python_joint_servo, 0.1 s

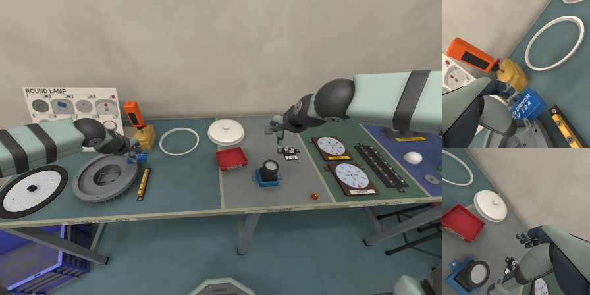R joints 155 29 31 115 41 -6 -15, 516 -201 1073, 0 0 -100, 100 0 0, 81, tips 13 -10 103, 18 89 104, 3 90 105, -11 90 102. L joints 125 42 42 97 46 11 -33, 583 297 946, -1 5 -100, -99 -11 0, 31, tips 12 -17 104, 20 -61 105, 5 -61 105, -8 -37 47. Torso joints 722. Base. Camera 134 -2 1455, 68 -5 -73, -7 -100 0
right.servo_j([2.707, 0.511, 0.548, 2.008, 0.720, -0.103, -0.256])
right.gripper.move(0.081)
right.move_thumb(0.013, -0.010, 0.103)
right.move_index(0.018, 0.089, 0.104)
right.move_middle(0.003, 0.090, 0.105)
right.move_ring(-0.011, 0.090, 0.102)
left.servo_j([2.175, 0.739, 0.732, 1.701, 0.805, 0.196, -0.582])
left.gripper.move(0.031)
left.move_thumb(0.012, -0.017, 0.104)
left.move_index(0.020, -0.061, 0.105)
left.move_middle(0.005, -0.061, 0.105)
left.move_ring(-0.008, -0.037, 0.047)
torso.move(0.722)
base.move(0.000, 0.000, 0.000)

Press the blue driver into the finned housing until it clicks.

right.servo_j([2.708, 0.515, 0.546, 2.009, 0.720, -0.102, -0.258])
left.servo_j([2.177, 0.737, 0.733, 1.702, 0.808, 0.197, -0.579])
left.gripper.move(0.016)
left.move_thumb(0.014, -0.035, 0.100)
left.move_index(0.019, -0.052, 0.103)
left.move_middle(0.005, -0.051, 0.102)
base.move(-0.011, 0.048, 0.000)
